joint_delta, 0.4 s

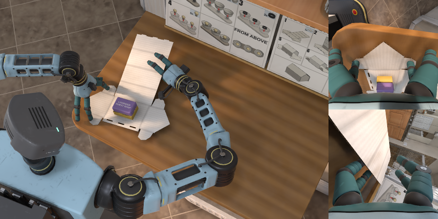R joints 73 49 -91 87 -29 21 86, 608 -80 79, 46 82 -35, -8 43 90, 57, tips 19 -37 131, 19 36 131, -19 37 131, -19 -36 131. L joints 75 46 -87 112 -97 75 64, 423 99 10, -1 -23 -97, 100 -2 0, 112, tips 19 89 118, 19 -89 117, -19 -66 131, -19 66 130. Torso joints 655. Camera -253 -534 1582, 41 22 -88, 38 -92 -5

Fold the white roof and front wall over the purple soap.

R536456488422496584512499t500501500i500500500m500500500r500500500 L498493496491501503494500t500500500i500501501m500506502r500493503
